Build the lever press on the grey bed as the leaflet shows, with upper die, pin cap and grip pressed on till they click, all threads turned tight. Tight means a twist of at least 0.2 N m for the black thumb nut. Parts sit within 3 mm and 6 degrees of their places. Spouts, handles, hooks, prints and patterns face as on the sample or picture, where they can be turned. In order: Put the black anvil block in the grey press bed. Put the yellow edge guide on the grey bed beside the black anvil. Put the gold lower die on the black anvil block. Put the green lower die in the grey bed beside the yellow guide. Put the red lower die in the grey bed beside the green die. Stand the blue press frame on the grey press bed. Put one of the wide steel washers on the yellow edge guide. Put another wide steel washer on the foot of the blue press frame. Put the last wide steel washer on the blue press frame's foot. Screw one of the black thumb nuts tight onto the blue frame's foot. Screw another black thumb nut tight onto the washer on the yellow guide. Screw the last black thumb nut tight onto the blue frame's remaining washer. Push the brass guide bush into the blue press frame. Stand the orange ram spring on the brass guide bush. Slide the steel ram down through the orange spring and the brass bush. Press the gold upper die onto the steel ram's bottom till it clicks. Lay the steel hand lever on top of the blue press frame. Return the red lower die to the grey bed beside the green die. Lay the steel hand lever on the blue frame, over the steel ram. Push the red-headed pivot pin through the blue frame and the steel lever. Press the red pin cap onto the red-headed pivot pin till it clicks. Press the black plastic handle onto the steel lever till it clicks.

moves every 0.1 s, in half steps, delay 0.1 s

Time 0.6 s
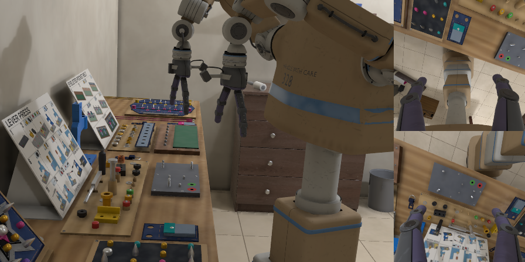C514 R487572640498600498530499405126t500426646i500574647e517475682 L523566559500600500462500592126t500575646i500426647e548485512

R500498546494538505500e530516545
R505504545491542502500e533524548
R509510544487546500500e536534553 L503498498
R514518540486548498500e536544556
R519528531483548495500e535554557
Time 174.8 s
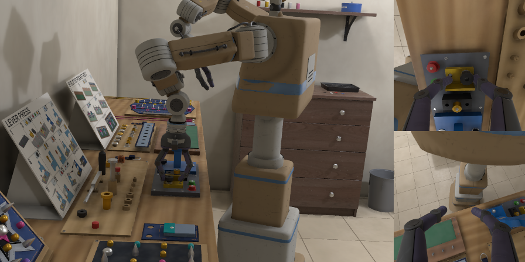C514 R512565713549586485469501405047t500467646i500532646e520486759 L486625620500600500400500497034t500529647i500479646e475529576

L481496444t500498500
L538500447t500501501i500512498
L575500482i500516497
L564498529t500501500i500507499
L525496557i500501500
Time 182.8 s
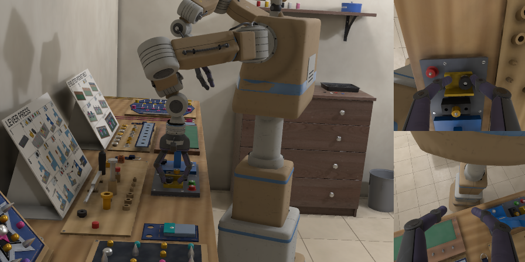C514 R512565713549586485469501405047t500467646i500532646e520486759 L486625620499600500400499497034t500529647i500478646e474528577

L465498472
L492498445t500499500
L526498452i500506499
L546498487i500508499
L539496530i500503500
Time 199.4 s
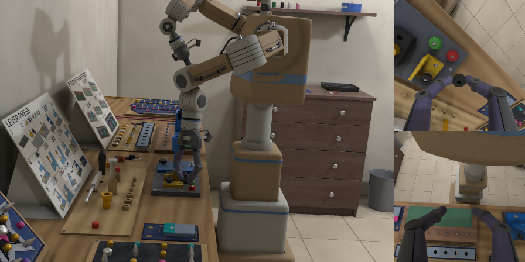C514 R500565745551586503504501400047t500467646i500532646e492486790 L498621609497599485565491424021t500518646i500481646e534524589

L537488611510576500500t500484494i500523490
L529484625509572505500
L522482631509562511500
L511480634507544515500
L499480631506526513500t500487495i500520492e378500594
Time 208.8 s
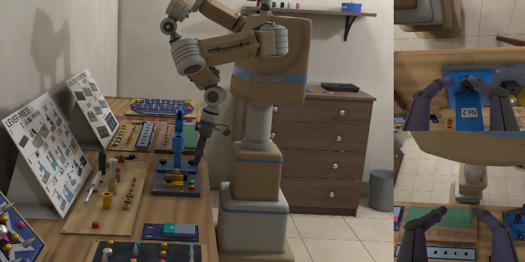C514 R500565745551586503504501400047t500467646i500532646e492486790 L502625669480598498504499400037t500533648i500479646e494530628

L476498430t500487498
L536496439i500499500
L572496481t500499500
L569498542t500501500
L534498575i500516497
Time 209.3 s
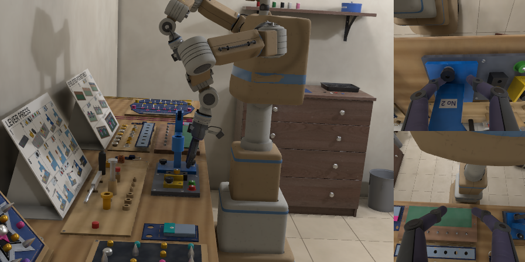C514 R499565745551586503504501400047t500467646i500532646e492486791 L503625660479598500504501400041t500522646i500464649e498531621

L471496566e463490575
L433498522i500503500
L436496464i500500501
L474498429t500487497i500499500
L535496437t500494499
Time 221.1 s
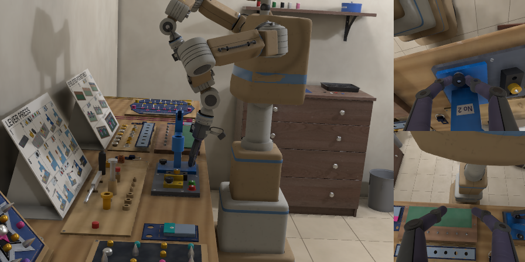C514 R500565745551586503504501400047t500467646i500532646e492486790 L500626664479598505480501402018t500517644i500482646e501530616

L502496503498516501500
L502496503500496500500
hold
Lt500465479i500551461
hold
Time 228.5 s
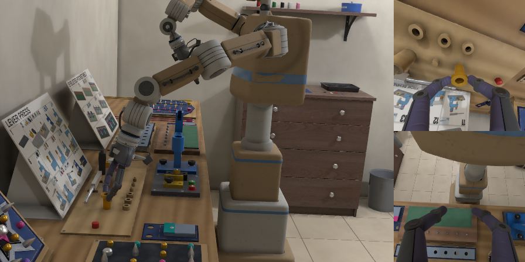C514 R500565745551586503504501400047t500467646i500532646e492486791 L443624575468594487538500408027t500522645i500479645e511530604

L505478503t500471486i500541476
L504460505500502500500i500541477
L509446511498512497500
L519438524497524492500
L532432541494542487500
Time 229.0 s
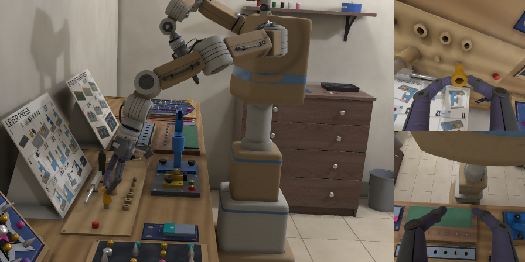C514 R500565745551586503504501400047t500467646i500532646e492486791 L444617576469594487533498406026t500522645i500479645e514523600

L543430558495560481500
L549434566495572481500
L550440567497576480500
L551448564498578481500e511476494
L545452561502576483500
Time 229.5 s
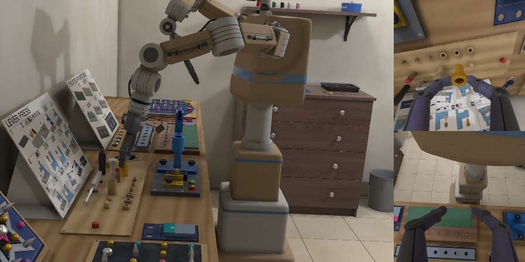C514 R500565745551586503504501400047t500467646i500532646e492486790 L454601590479598498478493403026t500522645i500479645e521511596

L545454561503578485500
L544458559504578486500
L544458562507580489500
L545458564508580491500
L545460561509576493500e501470507
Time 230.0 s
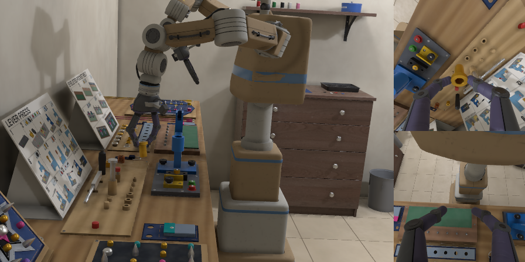C514 R500565745551586503504501400047t500467646i500532646e492486790 L465591605493599511421501439026t500522645i500479645e523505595

L547462563513578494500
L549462566515578496500
L550464570517578499500
L554466575518576501500
L555470576521572501500
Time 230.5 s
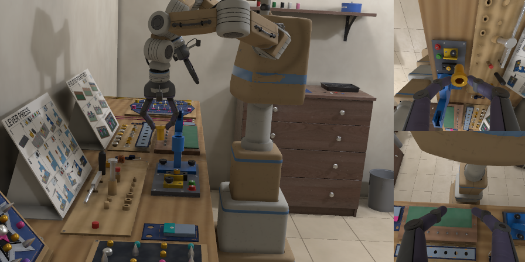C514 R500565745551586503504501400047t500467646i500532646e492486790 L477582622506597522400505503026t500522645i500479645e525500595

L553480570518560501500
L545492561517548502500
L531504542511532501500
L519510524508518501500
L506508511504508499500
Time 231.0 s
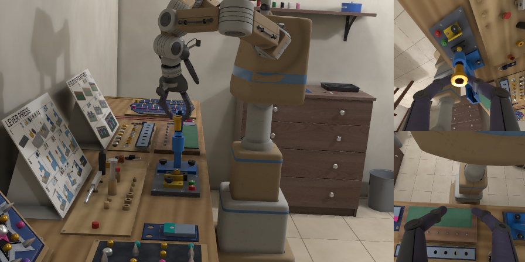C514 R500565745551586503504501400047t500467646i500532646e492486790 L488580636516594529411501546026t500522645i500479645e526501595

L504504505503504500500
hold
hold
hold
L502496503
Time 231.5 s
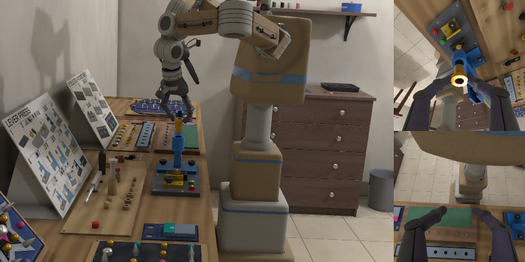C514 R500565745551586503504501400047t500467646i500532646e492486790 L488582637516594531412500548026t500522645i500479645e526501595

hold
hold
L501498502
hold
L502496503
hold
L502496503
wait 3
L502498503e493490508
L502504503499500498500e491494507
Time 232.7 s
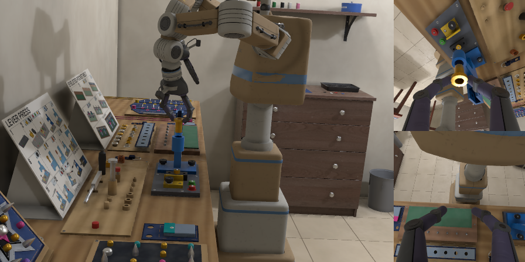C514 R500565745551586503504501400047t500467646i500532646e492486790 L488582637516594531412500548026t500522645i500479645e525501595

L501508502
L501508502
L501508502
L502508503
L502508503
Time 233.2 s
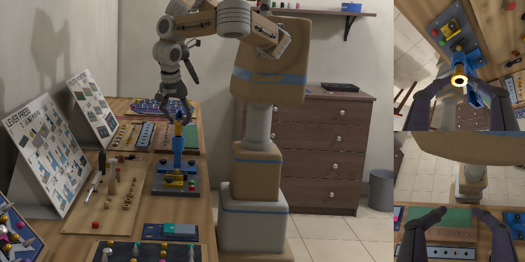C514 R500565745551586503504501400047t500467646i500532646e492486790 L488584636517594530412501548026t500522645i500479645e524501595

L504508502
L504508502
L504508502
L502510503
L501512502
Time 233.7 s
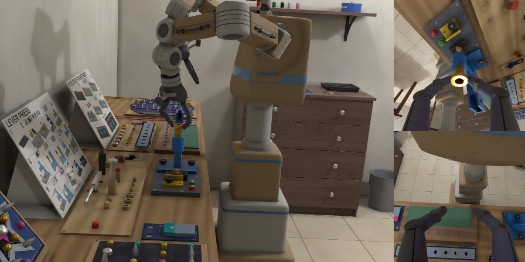C514 R500565745551586503504501400047t500467646i500532646e492486790 L488587637517594530412500548026t500522644i500479645e524503595

L503512500
L503514500
L504516502
L504516502
L504514502
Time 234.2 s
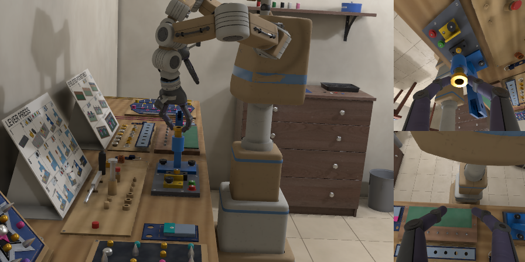C514 R500565745551586503504501400047t500467646i500532646e492486790 L488590637517594530412500548026t500521644i500479645e523504595

L504514502
L504514502
L504514502
hold
L504506502
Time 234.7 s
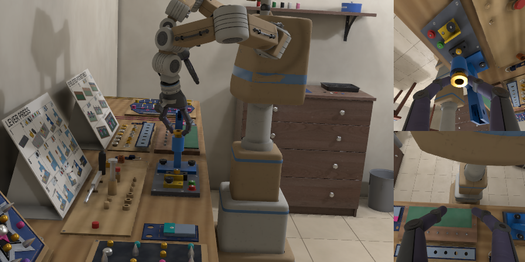C514 R500565745551586503504501400047t500467646i500532646e492486790 L488593637517594530412500548026t500521644i500479645e523505595

hold
hold
L504500502t500475489i500539479
L502494503t500488496i500519493
L502484503t500501500i500500501
L502476503t500502500i500498500
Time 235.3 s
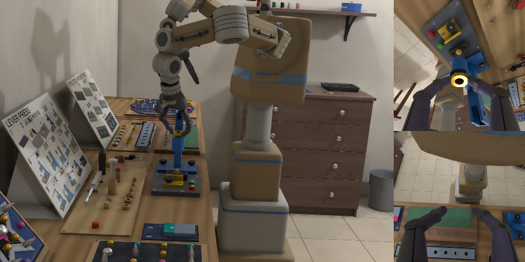C514 R500565745551586503504501400047t500467646i500532646e492486790 L488592637517594530412500548027t500522645i500479645e523505595

L502472503t500502500i500498500
L502478503
L501486502t500502500i500497500
L501494502t500503501i500496501
Lt500503501
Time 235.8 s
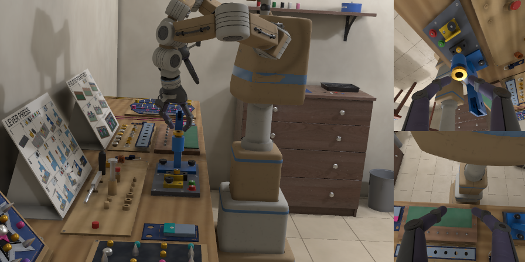C514 R500565745551586503504501400047t500467646i500532646e492486790 L488588637517594530412500548033t500525645i500476646e524503595

Li500497501
Lt500496500i500504500
Lt500496500
Lt500496500i500505500
Lt500496500i500505500
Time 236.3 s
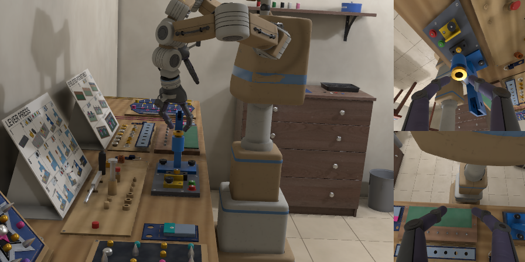C514 R500565745551586503504501400047t500467646i500532646e492486790 L488588637517594530412500548032t500524646i500476647e524503595

Lt500496500i500505500
Lt500496500i500505500
Lt500496500i500505500
Lt500496500i500505500
Lt500496500i500505500
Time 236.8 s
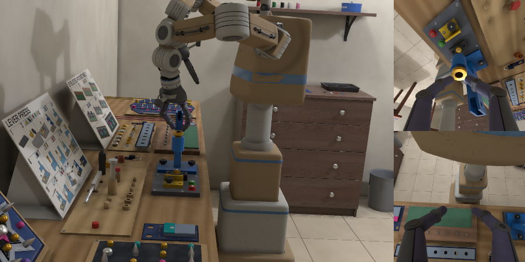C514 R500565745551586503504501400047t500467646i500532646e492486790 L488588637517594530412500548018t500518646i500483647e524503595

Lt500496500i500505500
Lt500496500i500505500
Lt500496500i500505500
Lt500496501i500505500
Lt500496501i500505500
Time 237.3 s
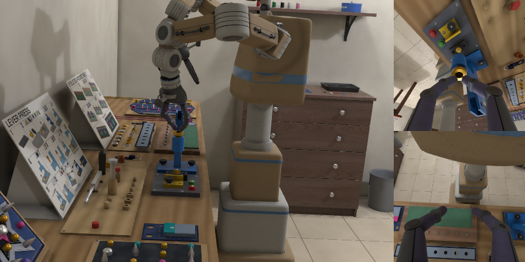C514 R500565745551586503504501400047t500467646i500532646e492486790 L488588637517594530412500548005t500512646i500490647e524503595

Lt500496500i500505500
Lt500494500
Lt500490495i500514493
L502500503t500477487i500533479
L502506503t500481490i500528484
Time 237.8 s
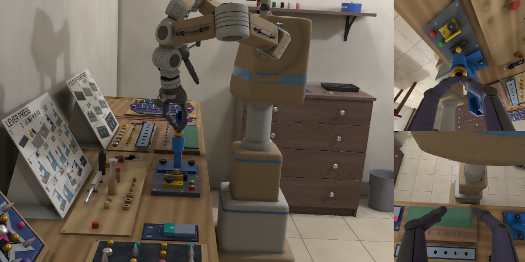C514 R500565745551586503504501400047t500467646i500532646e492486790 L488588637517594530412500548000t500507646i500494647e524503595

L502508503t500490495i500517491
L503508500t500497498i500507497
L503510500t500500499i500504498
L503514500t500486492i500524486
L501516502t500472481i500540468
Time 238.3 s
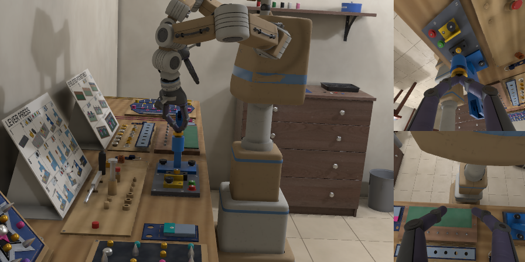C514 R500565745551586503504501400047t500467646i500532646e492486790 L488590637517594530412500548000t500506645i500495646e523504595

L501516502t500465473i500547454
L503516500t500466474i500547455
L503516500
L504514499t500467476
L504516499i500549455
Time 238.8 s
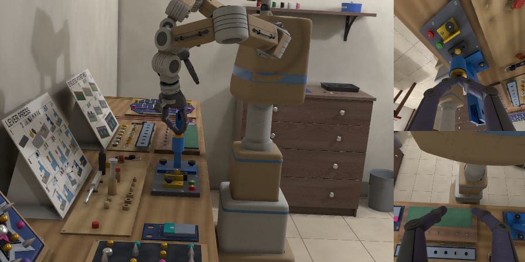C514 R500565745551586503504501400047t500467646i500532646e492486790 L487592637517594531412500548000t500503643i500495646e523505595

Le494516499
L502498499500500500500e497500502
hold
hold
L504500499
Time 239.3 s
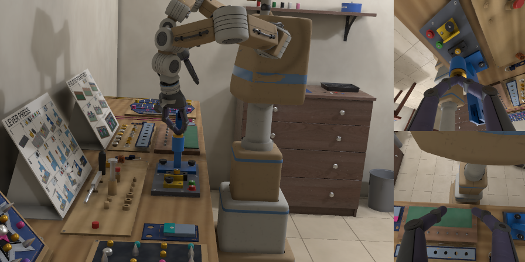C514 R500565745551586503504501400047t500467646i500532646e492486790 L487592637517594531413500548000t500503643i500494646e523505595

hold
hold
L502496503500500500500
hold
hold
hold
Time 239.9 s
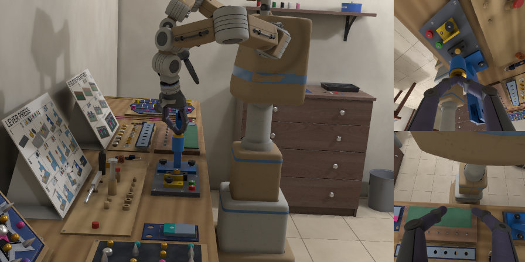C514 R500565745551586503504501400047t500467646i500532646e492486790 L487592637517593531413499548000t500503643i500494646e523505595

hold
L503498500t500474482i500543465
L504498499497500500500t500496495i500517488
L504498499496498498500t500518502i500487500
Lt500524502i500478501
Lt500521503
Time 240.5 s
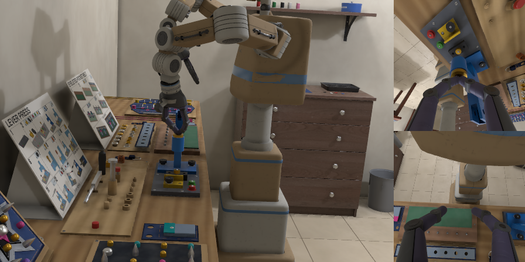C514 R500565745551586503504501400047t500467646i500532646e492486790 L488592637517594530412501548000t500508642i500493644e523505595

Lt500521505i500479504
L504504502t500509502i500483503
Lt500501501i500483504
L507494499t500497500i500483504
L506480501i500483504
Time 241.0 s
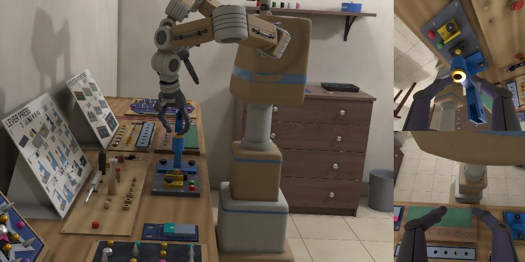C514 R500565745551586503504501400047t500467646i500532646e492486790 L487591637517594530412501548034t500529646i500479644e523505595

L487474510501498502500i500496501
L468476520500496500500t500499500i500506499
L443490537497484500500t500499500i500509499
L421506552496466501500
L410522563494452502500
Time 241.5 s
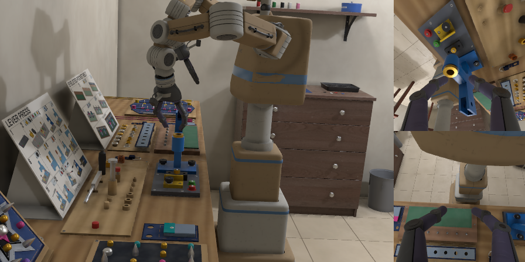C514 R500565745551586503504501400047t500467646i500532646e492486790 L481588640516594530410501543038t500526646i500471647e518503599

L411532568496442501500
L416542574497436502500
L418550577500434503500
L424556578502438503500
L428562580502442503500
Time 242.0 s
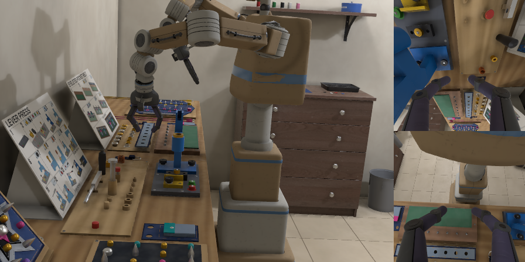C514 R500565745551586503504501400047t500467646i500532646e492486790 L456599659499595531401502490035t500526646i500475647e501513615

L434566575502454503500
L439572571502468503500
L449570558502482503500
L461564544
L476546524
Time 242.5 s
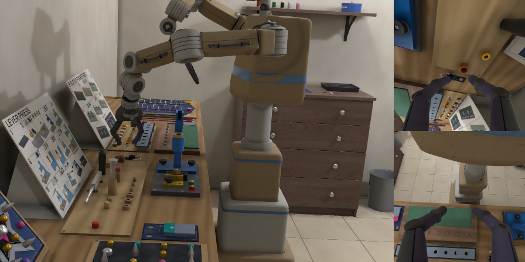C514 R500565745551586503504501400047t500467646i500532646e492486790 L439617676489594532408503461034t500526646i500475647e492527634

L489530511
L498516504
L501506502
L503500500
hold
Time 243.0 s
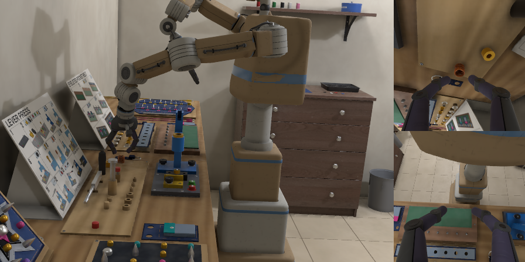C514 R500565745551586503504501400047t500467646i500532646e492486790 L437623679488594532408502461034t500526646i500475647e491531638

hold
hold
hold
hold
L504496499
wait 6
L504512505500500503500
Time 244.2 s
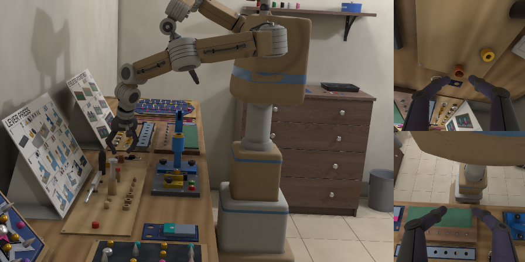C514 R500565745551586503504501400047t500467646i500532646e492486790 L437623678488594532408502461034t500526646i500475647e491531637

L503528508
L504532505500502503500
L504524502
L503510500
L504502502
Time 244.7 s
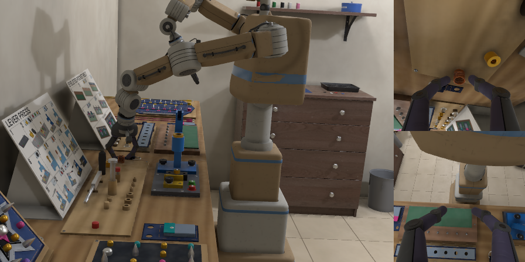C514 R500565745551586503504501400047t500467646i500532646e492486790 L437630679487594532408500462034t500526646i500475647e492535640

hold
hold
Lt500494500i500506500
Lt500498499i500503499
Lt500493498i500511497
Lt500495500i500505500
